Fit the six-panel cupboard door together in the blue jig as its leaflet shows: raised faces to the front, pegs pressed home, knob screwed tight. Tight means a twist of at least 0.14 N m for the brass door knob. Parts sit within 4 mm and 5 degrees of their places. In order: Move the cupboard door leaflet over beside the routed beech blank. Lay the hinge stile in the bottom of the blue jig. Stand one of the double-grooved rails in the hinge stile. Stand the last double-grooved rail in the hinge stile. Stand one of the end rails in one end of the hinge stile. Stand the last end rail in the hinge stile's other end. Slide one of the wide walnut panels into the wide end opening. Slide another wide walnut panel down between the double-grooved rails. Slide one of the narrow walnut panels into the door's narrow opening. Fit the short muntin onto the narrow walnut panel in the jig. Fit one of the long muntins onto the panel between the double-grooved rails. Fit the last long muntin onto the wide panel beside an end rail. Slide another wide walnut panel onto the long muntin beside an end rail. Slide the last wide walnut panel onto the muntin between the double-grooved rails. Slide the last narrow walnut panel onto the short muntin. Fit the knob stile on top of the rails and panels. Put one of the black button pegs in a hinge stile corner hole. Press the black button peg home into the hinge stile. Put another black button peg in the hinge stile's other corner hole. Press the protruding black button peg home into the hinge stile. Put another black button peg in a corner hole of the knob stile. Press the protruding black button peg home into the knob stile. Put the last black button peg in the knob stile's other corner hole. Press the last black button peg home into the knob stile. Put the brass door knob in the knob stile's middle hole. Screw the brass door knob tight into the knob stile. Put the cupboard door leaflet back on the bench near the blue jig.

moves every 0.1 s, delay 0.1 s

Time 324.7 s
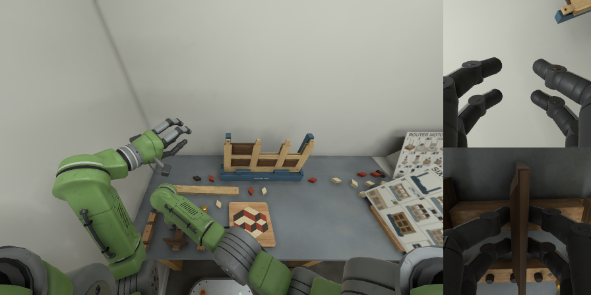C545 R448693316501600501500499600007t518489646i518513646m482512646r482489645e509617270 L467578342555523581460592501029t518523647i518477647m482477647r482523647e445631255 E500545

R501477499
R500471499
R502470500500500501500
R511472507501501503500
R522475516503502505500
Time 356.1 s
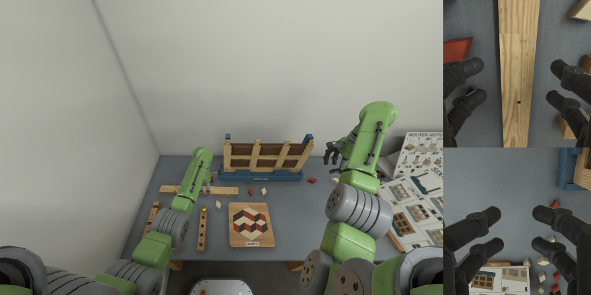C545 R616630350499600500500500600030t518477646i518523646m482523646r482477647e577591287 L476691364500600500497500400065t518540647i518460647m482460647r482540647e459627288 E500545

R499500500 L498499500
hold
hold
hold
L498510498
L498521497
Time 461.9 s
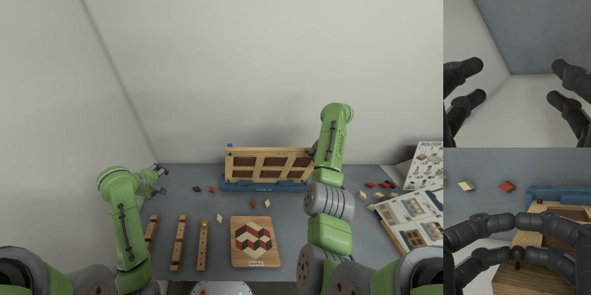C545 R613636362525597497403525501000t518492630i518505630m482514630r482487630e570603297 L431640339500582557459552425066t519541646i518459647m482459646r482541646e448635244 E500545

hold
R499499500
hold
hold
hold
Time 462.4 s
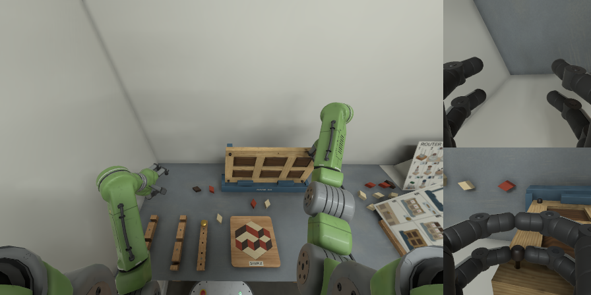C545 R613636362525597497403525501000t518492630i518505630m482514630r482487630e570603297 L431640339500582557459552425066t519541646i518459647m482459646r482541646e448635244 E500545

Rt500500499i500500499m500498499
Rt500495500i500505500m500501500r500499500
Rt500491501i500511500m500503500r500496500
Rt500491501i500512501m500504500r500495500
hold
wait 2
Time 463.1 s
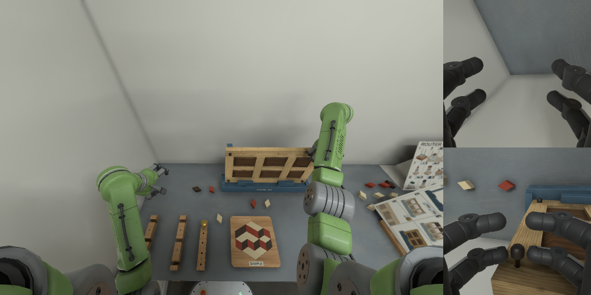C545 R613636362525597497403525501018t518483631i518516631m482517630r482483630e570603297 L431640339500582557459552425066t519541646i518459647m482459646r482541646e448635244 E500545

hold
R500499496
R500499491
R499499488e498499491
R499499486e497498490
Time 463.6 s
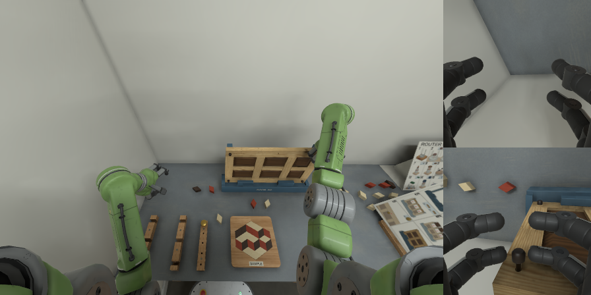C545 R613636360525597497403525501020t518482631i518518631m482518630r482482630e570603296 L431640339500582557459552425066t519541646i518459647m482459646r482541646e448635244 E500545

R499499489 L499499498500500499500
R499500494
hold
hold
hold
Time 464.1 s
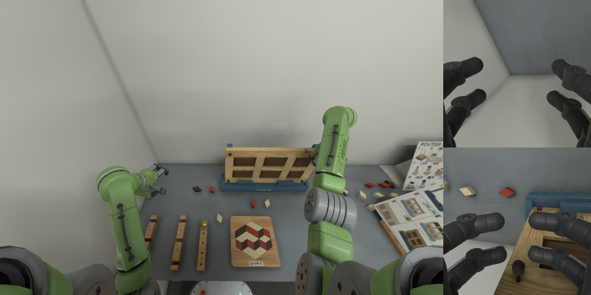C545 R613636357525597497403525501020t518482631i518518631m482518630r482482630e569603293 L431641339501583556459552425066t519541646i518459647m482459646r482541646e448635244 E500545

hold
Rt500507500i500494500m500495500r500505500
hold
hold
Rt500503499i500494499m500495500r500505500
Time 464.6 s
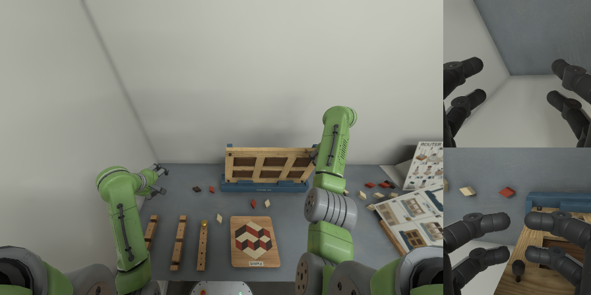C545 R613636357525597497403525501010t518488631i518514631m482514630r482485630e569603292 L431641339501583557459552425066t519541646i518459647m482459646r482541646e448635244 E500545

Rt500502500i500494500m500495500r500505500
Rt500503500m500495500r500505500
Rt500503500i500495500m500495500r500505500
Rt500504500i500496500m500495500r500505500
R500499500t500504500m500496500r500505500
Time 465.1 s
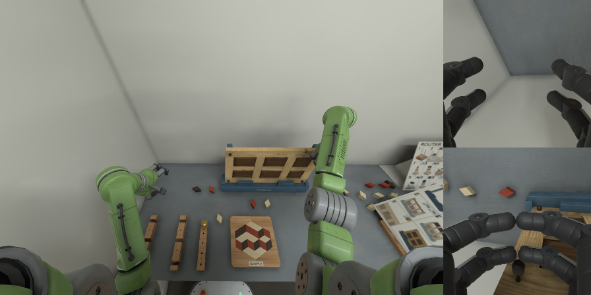C545 R613636357525597497403525501000t518492631i518507631m482508631r482492631e569603292 L431641339501583556459552425066t519541646i518459647m482459646r482541646e448635244 E500545

R500499504t500501499i500497498m500498499r500502499
R499499507t500502498i500495497m500496498r500504498
R499499508t500502498
R499499508i500495498r500504498
R500499507
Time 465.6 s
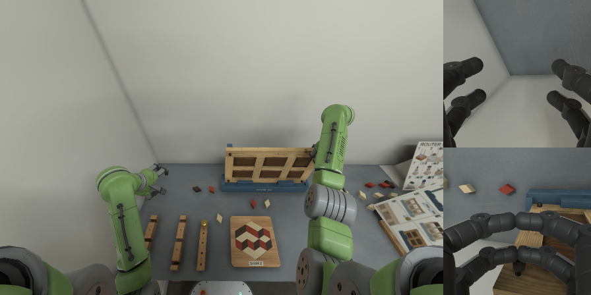C545 R613636360525597497403525501000t518493630i518505631m482506631r482494631e570602295 L431641339501582557459552425066t519541646i518459647m482459646r482541646e448635244 E500545

R499499507m500496498
R499499508
R499500508
Rt500502499i500496498
hold
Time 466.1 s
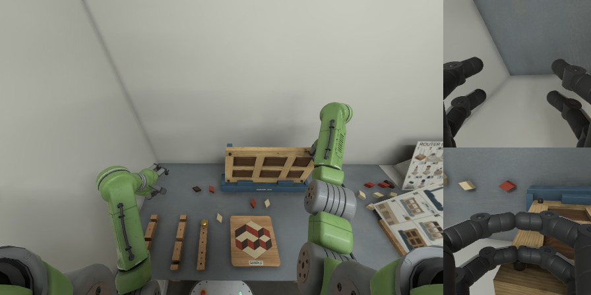C545 R614636363525597497403525501000t518493631i518505631m482506631r482494631e571601299 L431640339501582557459552425066t519541646i518459647m482459646r482541646e448635245 E500545

hold
R498500495500501500500t500500499i500498498m500497498r500502498 L508507508t500494500i500506500m500506500r500494500
R499498485501503500500t500495499i500505499m500503499r500497499 L517515514499500500500t500489500i500511500m500511500r500489500
R502493475506509499500t500490500i500512500m500510500r500490500 L524522515496498500500t500488500i500512500m500512500r500488500
R506485468511517499500t500490501i500514500m500512500r500489500 L528524508494495499500t500488500i500512500m500512500r500488500
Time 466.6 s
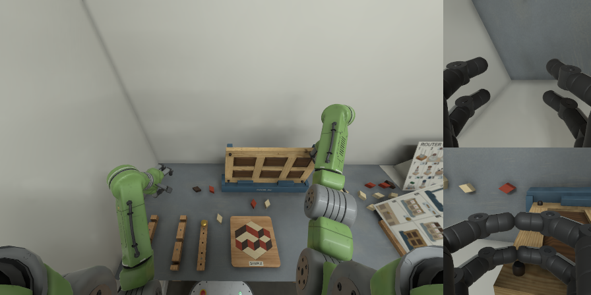C545 R613636359525597498403525504001t518490630i518507630m482507630r482492630e570602294 L435645342501583555459551424052t519533647i518465647m482465647r482534647e448636245 E500545

R510476459515522499500t500493500i500510500 L530526493491493498500t500496500i500504500m500504500r500496500
R513470452516524499500t500497500i500505500 L531527481489492497500t500492498i500511497m500511497r500489497
R515470450517525499500e497506465 L530527475489492497500t500498500i500502500m500502500r500498500
R516473451517525499500t500501500i500499500e498510467 L529528475489492497500t500497500i500504500m500504500r500496500
R517479451517526499500t500501500i500499500e498517470 L529529476489492497500t500495499i500507499m500507499r500493499e500499497
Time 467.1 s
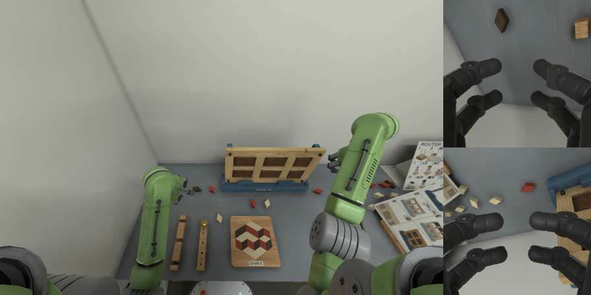C545 R620622338531594515415520549021t518481631i518519630m482518631r482482630e567605276 L451659337497592539472537411030t519523646i518477646m482476646r482523645e449636244 E500545

R516484451517527499500 L529528476489492497500t500485495i500522493m500522493r500478493
R516493451518528499500 L529528476490493496500t499500500i500501500m500501500r500499500
R516499449518528499500 L529527475490493496500t500505502i500494502m500494502r500506502
R515508448518527499500 L529528475489492497500
R514514450518526499500 L528527477488492497500r500506502
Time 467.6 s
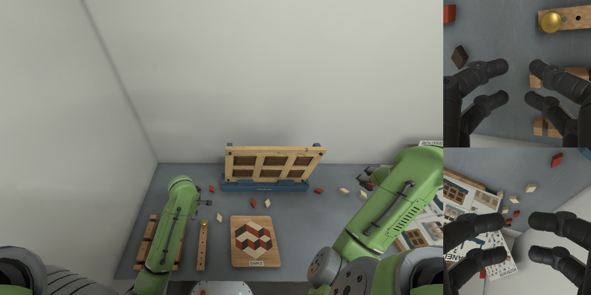C545 R629617313543586528449497586020t518482631i518518630m482518631r482482630e563615258 L467673323498598520487520403023t518520646i518481645m482481645r482518645e448634240 E500545

R512516458515522499500 L523525482488492497500m500498501
R510514467510517499500 L516521488490493497500
R506509482505509499500 L508512494494495498500
hold
R499500499 L500500500500500499500
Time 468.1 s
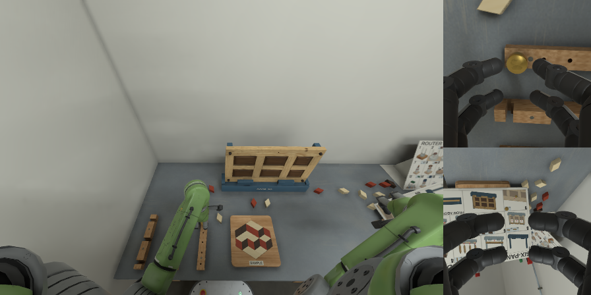C545 R635623296553579531476479595020t518482631i518518630m482518631r482482630e554625246 L477684316499600504500504400028t519522646i518478646m482478647r482522647e449633243 E500545

hold
R499499498
L499501499
L499511500
L498521501
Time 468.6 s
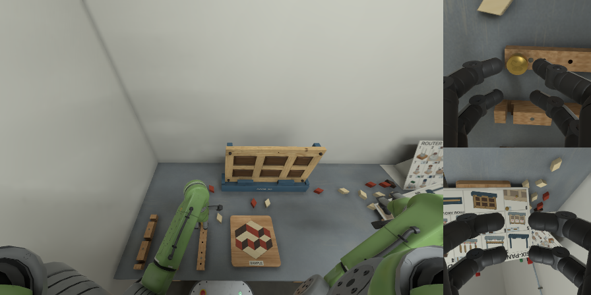C545 R635623296553579530476479595020t518482631i518518630m482518631r482482630e554625246 L477685317500600504500504400028t519522646i518478646m482478647r482522647e449633243 E500545

L498526500
L498525500
L499520500
L500514499
L500507499501501499500
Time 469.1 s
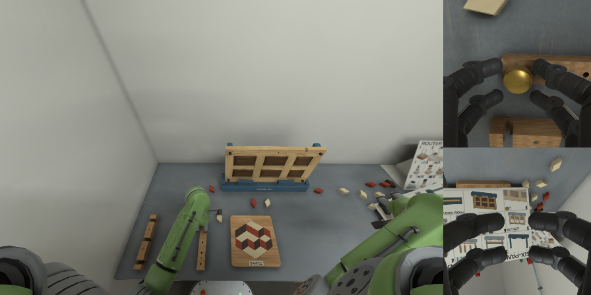C545 R635623296553579530476480595020t518482631i518518630m482518631r482482630e554625246 L476697317500600504500504400028t519522646i518478646m482478647r482522647e449637242 E500545

hold
hold
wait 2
Lt500495500i500504500m500505500r500495500
hold
Lt500495500i500504500m500505500r500495500
